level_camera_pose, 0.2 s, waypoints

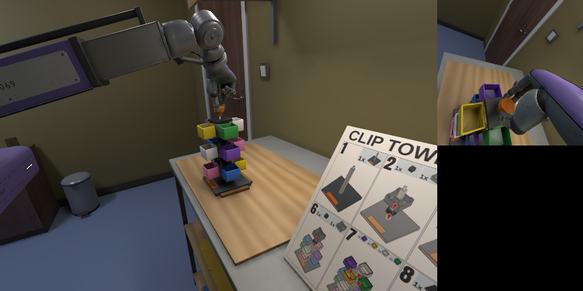R -10 116 667, -1 100 1, 25 -1 97, 24, tips 15 28 122, 24 67 123, 6 67 123, -8 28 65, -17 31 57. Base. Camera 395, -3 34 94, 100 10 0
R498529417499600501525499597024t500500500i500500500m500500500r500500500l500500500 B500500500

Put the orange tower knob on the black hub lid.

R497530417499600501525499597010t501511497i499493499m501494499r500500498l501499502
